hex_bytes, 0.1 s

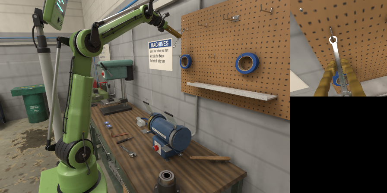R 257 -116 1289, 79 48 37, 42 0 -91, 11. Camera 744, -1 26 97, 100 5 0

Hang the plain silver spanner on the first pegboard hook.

7F57FC82280287B803FFF
